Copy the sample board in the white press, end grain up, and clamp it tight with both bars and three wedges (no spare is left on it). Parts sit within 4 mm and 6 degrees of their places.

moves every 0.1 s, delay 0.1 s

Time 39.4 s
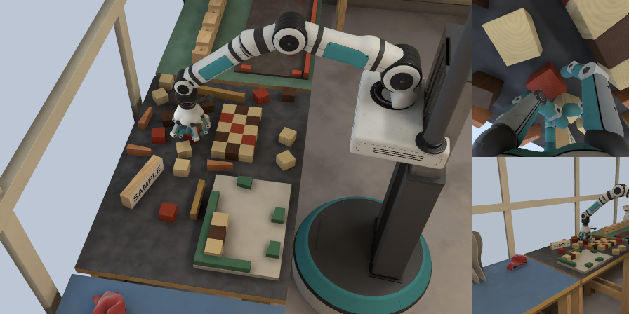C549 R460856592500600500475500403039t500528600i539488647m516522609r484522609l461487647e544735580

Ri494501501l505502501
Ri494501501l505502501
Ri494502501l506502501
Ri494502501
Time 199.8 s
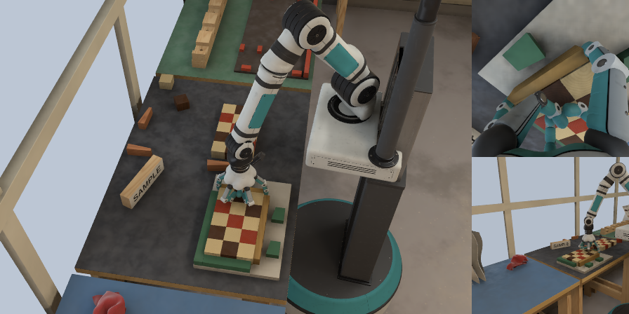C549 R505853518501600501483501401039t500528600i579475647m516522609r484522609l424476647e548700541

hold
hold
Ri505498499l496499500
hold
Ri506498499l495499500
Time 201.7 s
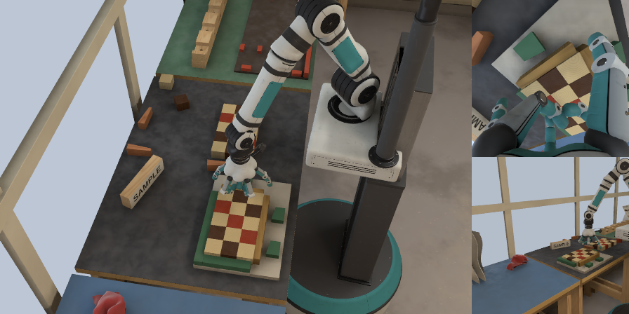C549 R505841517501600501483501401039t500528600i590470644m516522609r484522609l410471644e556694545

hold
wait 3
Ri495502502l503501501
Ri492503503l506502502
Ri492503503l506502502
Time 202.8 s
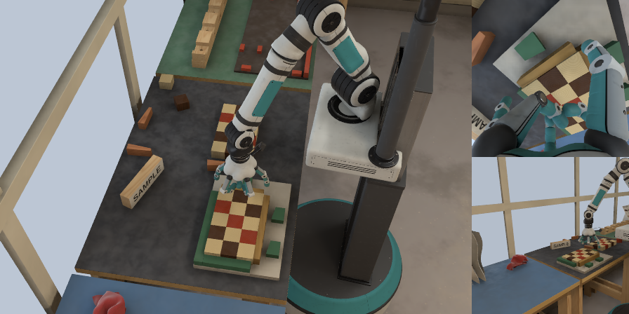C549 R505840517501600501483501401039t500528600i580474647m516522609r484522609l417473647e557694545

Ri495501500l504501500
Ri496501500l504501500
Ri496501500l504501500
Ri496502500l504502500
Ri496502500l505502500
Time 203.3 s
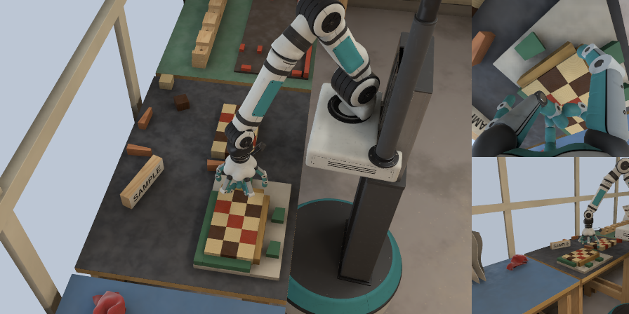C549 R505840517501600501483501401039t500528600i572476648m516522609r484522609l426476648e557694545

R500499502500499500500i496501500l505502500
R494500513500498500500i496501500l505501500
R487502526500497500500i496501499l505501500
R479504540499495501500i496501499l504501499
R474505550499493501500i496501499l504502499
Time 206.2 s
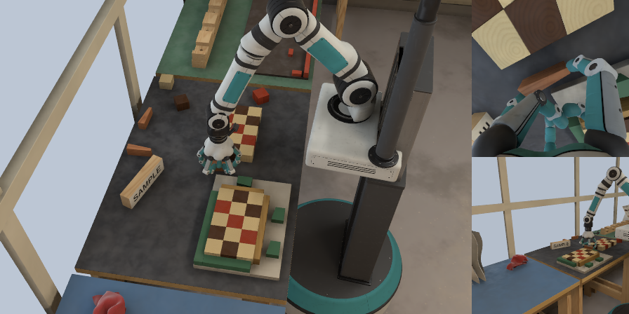C549 R487856552500600500500500400039t500528600i551485647m516522609r484522609l449485647e538704558

Rl510501499
hold
hold
R501486500
R502471500
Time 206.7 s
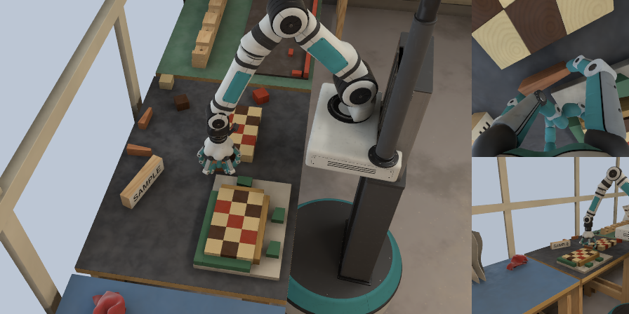C549 R487855552500600500500500400039t500528600i551485648m516522609r484522609l449485648e538704558

R504465497500503500500
R507469490500508500500
R515478474500520500500
R523487459500531499500
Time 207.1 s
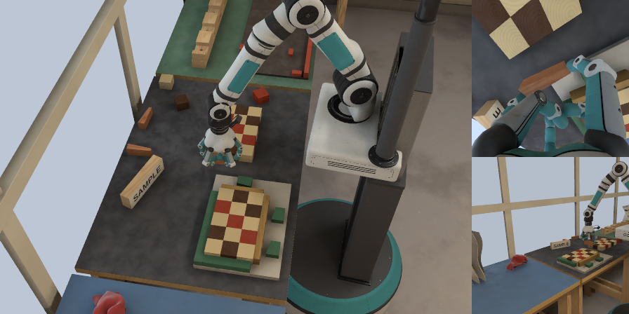C549 R489843549499600500494500400039t500528600i551485648m516522609r484522609l450485648e548697558

R528493452500535499500
R527496452500536500500
R527497454500536500500
R527497454499536500500
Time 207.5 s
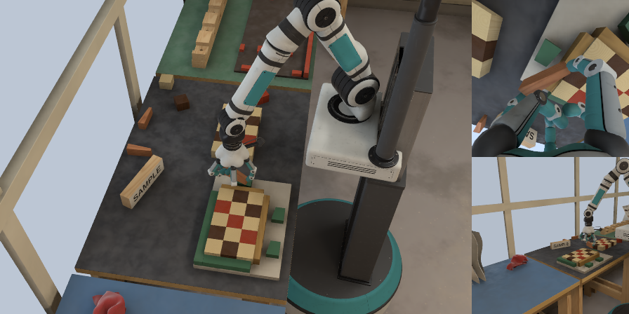C549 R499839529500600501447500415039t500528600i551485648m516522609r484522609l450485648e555694550

R527497453499536500500
R527497453499535500500
R527497453499535500500
R527497453499536500500
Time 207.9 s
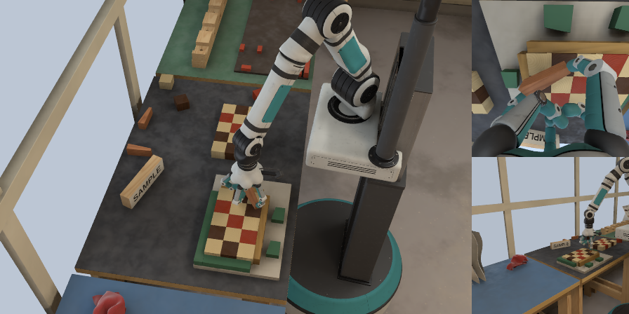C549 R510838509499600501411500455039t500528600i551485648m516522609r484522609l450485648e561693542

R526497453499536500500
R523501459499531500500
R517508471499522500500
R510511484499513499500
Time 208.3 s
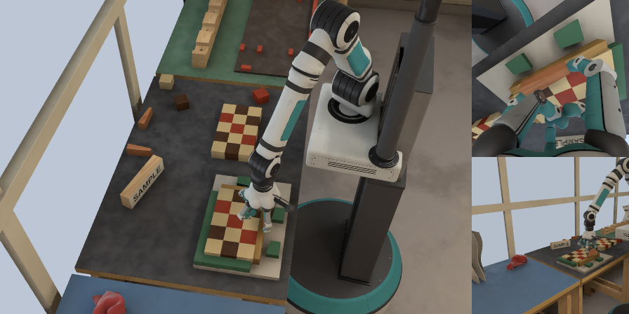C549 R522838487499600501400499509039t500528600i551485648m516522609r484522609l450485648e565694534

hold
R501501500499501500500
hold
hold
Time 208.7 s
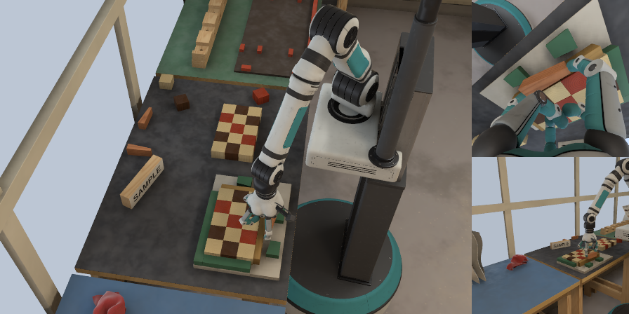C549 R523841484500600501401500517039t500528600i551485648m516522609r484522609l450485648e564696530

R500513501
R499526501
R500525501
R501516501
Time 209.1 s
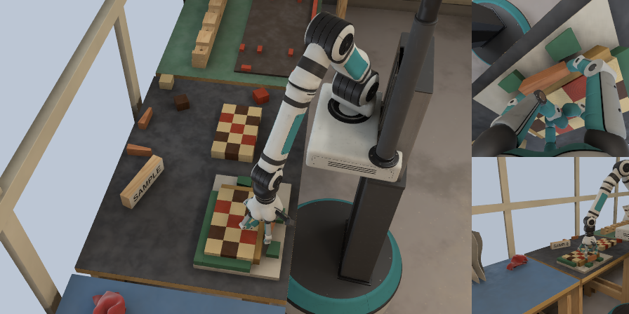C549 R523846484500600501401500517039t500528600i551485648m516522609r484522609l450485648e561699527

R501508501
hold
hold
hold
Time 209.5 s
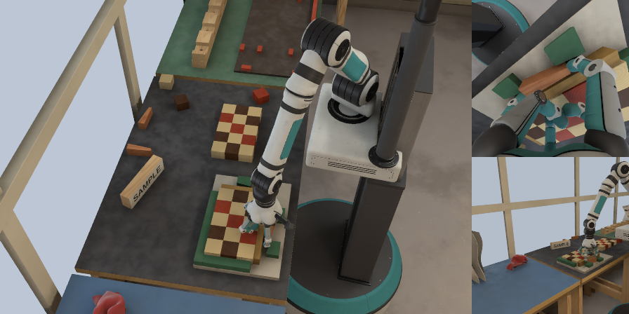C549 R523851484500600500401500517039t500528600i551485648m516522609r484522609l450485648e559702525

hold
hold
R500500501
hold
hold
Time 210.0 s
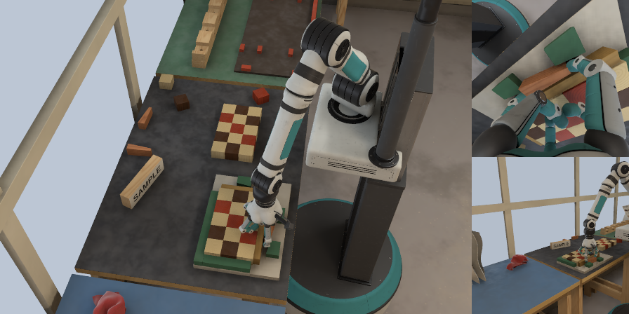C549 R523851484500600500401500517039t500528600i551485648m516522609r484522609l450485648e559702525

hold
Ri512496500l487496500
Ri513496500
Ri513496500l487496500
Ri506498500l487496499
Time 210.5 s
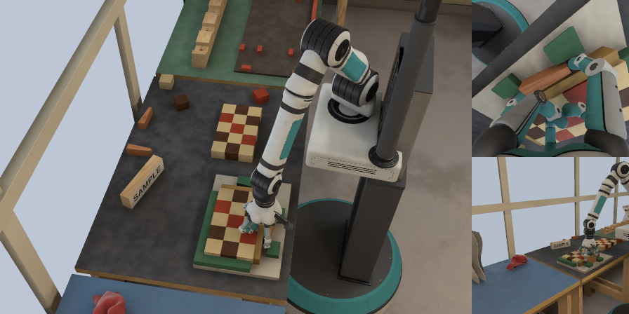C549 R523851484500600500401500517039t500528600i555484648m516522609r484522609l448484648e559702525

Ri502498500l488496499
Ri499498499l497499499
Ri496497499l505502500
Ri494497499l508503501
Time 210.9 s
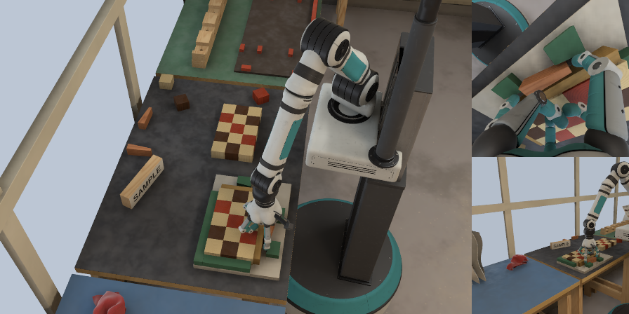C549 R523851484500600500401500517039t500528600i561483648m516522609r484522609l431479647e559702525

Ri493497500l506502501
Ri494498501l504501500
Ri497499502l505501500
Ri501501502l505501500
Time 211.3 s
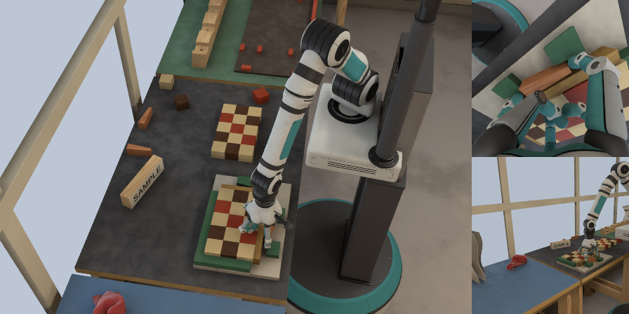C549 R523851484500600500401500517039t500528600i556482647m516522609r484522609l438481648e559702525

Ri505502501l501500500
R500497496494500501500i510502500l499500500
R498494490488500501500i508501499l498500500
R496495484487500502500i502499499l499500501
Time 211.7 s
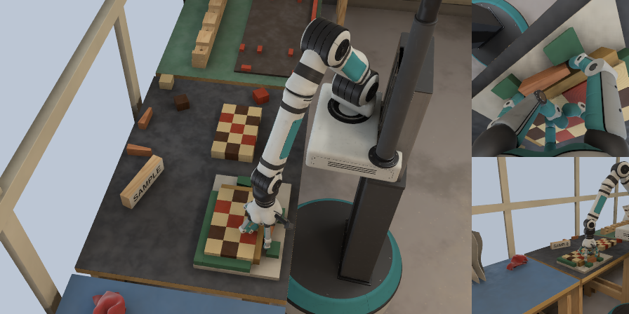C549 R523851483499600497401500517039t500528600i558484649m516522609r484522609l440482647e559701525

R495497477488500502500i498499499l501500501
R496499475491500502500i497499499
R495501476
R495501478i499499500l501500499
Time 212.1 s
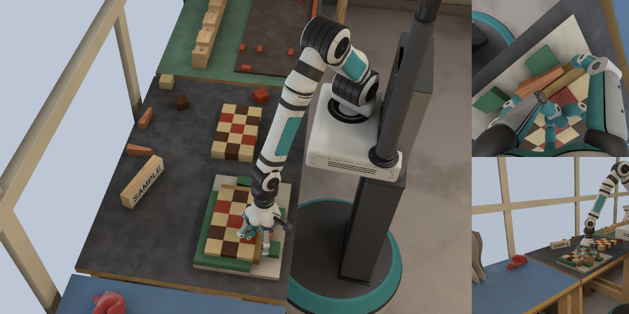C549 R521850474497598481401500517039t500528600i560483648m516522609r484522609l439482648e559701526

R495500479499500500500i500499500
R495498481
R494498481l512500500
R496499486l516497502
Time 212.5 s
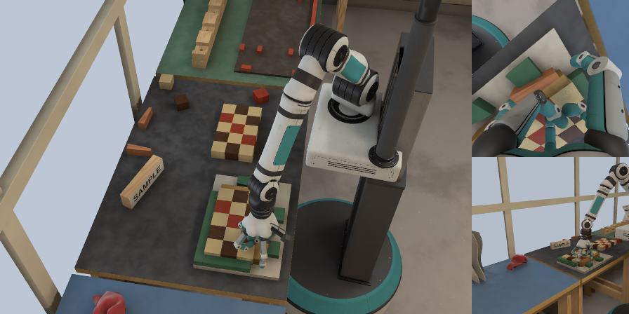C549 R518850465497598480401500517039t500528600i559482648m516522609r484522609l427480646e557704521

Rl521498503
R498498495
hold
R500498497
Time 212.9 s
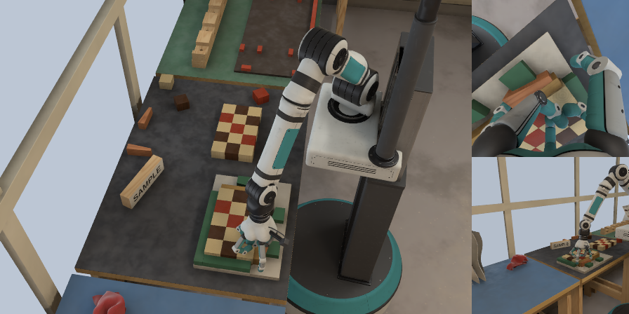C549 R517850463497598481401500516039t500528600i559482648m516522609r484522609l418478643e557705520

R502498504
R504498514
R506498520
R507496521l514499502
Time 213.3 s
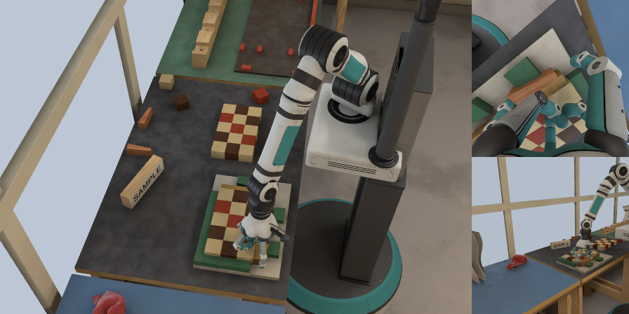C549 R518850466497598480401500516039t500528600i559482648m516522609r484522609l431478646e557704522

R505485517501501500500l508499500
R502473510504501499500l504499500
R497474506509499498500i501499499
R490482508513495498500
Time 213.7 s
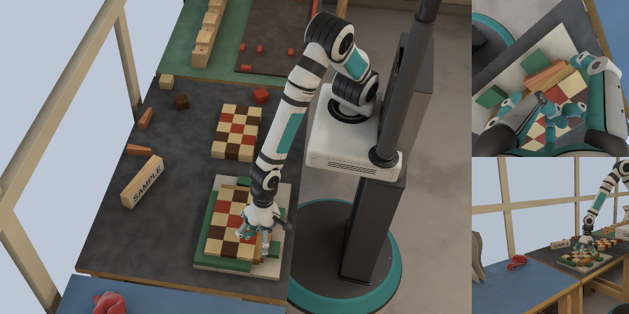C549 R520844472497598482401500517039t500528600i559482648m516522609r484522609l442477647e561699527

R476491520511490500500i501499499
R463497533506485501500i501499500
R457500541502482500500
R454500542501480500500
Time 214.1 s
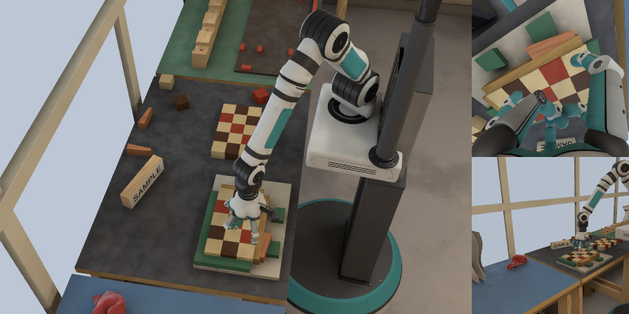C549 R510839480499600496400499502039t500528600i560481647m516522609r484522609l443476647e558699530

R454501542501480501500
R454502543501480501500
R454502543501480501500
R454502542501480502500
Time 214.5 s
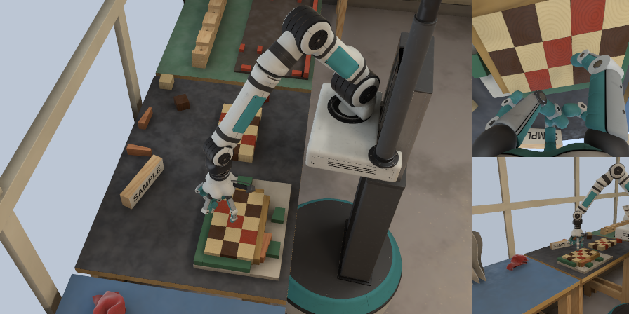C549 R487840502500600497405499469039t500528600i560481647m516522609r484522609l443476647e548702537

R454501542501479502500
R454501543501479501500
R454501543501480501500
R455502542501480501500
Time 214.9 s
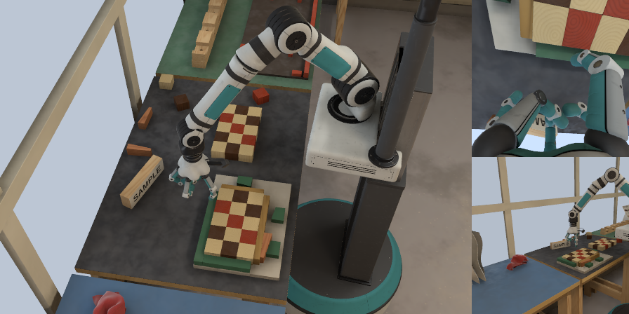C549 R466841521500600497419499441039t500528600i560481647m516522609r484522609l443476647e538707545

R455502542501480501500
R454501542501480501500
R454501542501480501500
R454501543501480501500
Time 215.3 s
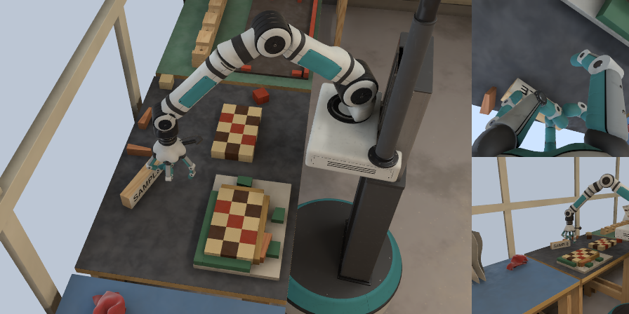C549 R446843539501600498441499419039t500528600i560481647m516522609r484522609l443476647e527716553

R454501543501480501500
R455501542501480501500
R456502541500480501500
R458503539500481501500
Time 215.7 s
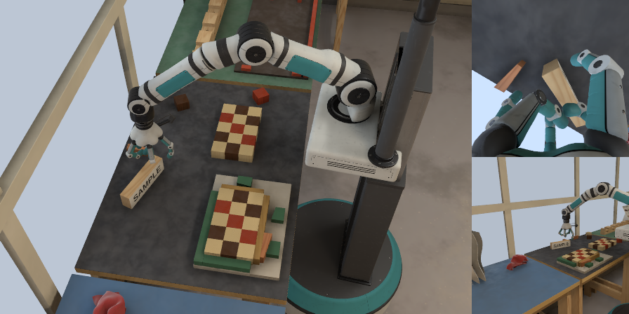C549 R426844558501600499469500405039t500528600i560481647m516522609r484522609l443476647e516730561

R468506531501486501500
R479509520501491501500
R490506510500495502500
R498502504
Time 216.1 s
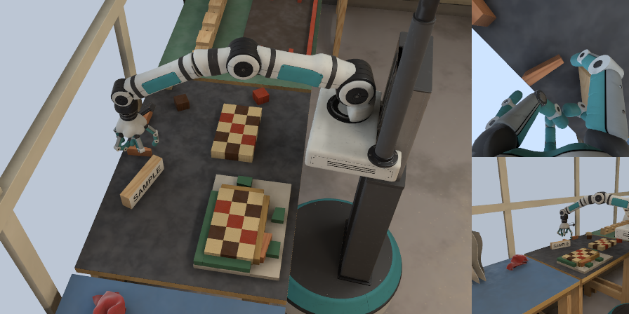C549 R413847569501600500487500401039t500528600i560481647m516522609r484522609l443476647e509749567

hold
R501499500
hold
Ri502499500l504504500
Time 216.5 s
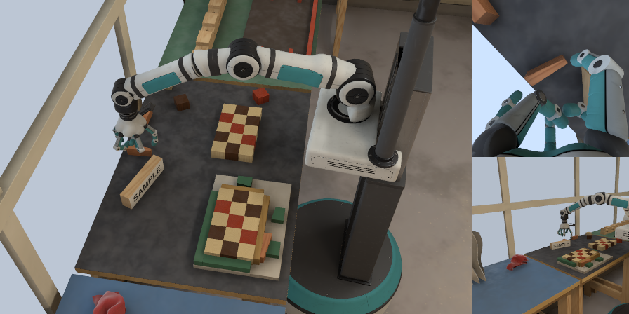C549 R412847570500600500488500401039t500528600i560481647m516522609r484522609l443476647e509749568

Rl498504500
Rl495503500
hold
Rl496500499
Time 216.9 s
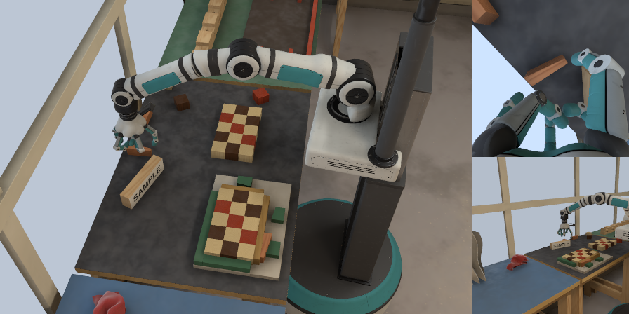C549 R412847570500600500488500401039t500528600i562480647m516522609r484522609l441480647e509749568

hold
hold
Rl499500500
hold
